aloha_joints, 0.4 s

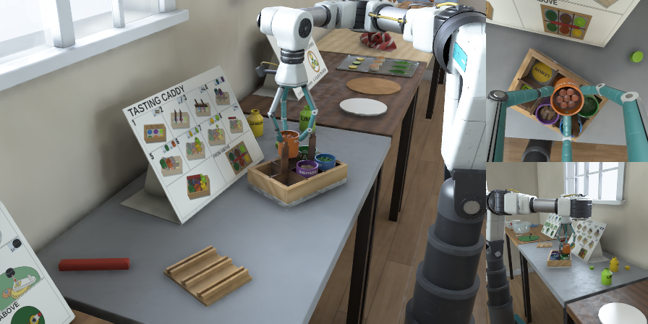R joints 85 63 -82 118 -92 94 4, 408 -230 129, 0 0 -100, -63 -77 0, 49, tips 0 -30 198, 27 16 199, -27 15 199. Torso joints 389. Base. Camera 320 1087 693, 14 -89 -44, -99 -16 0
[1.487, 1.108, -1.434, 2.062, -1.601, 1.636, 0.067, 0.28, 0.000, -0.030, 0.198, 0.027, 0.016, 0.199, -0.027, 0.015, 0.199, 0.389, 0.000, 0.000, 0.000]

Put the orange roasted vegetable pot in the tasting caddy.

[1.478, 1.091, -1.436, 2.064, -1.609, 1.627, 0.084, 0.19, 0.000, -0.005, 0.191, -0.008, -0.003, 0.186, 0.007, -0.004, 0.186, 0.389, 0.000, 0.000, 0.000]
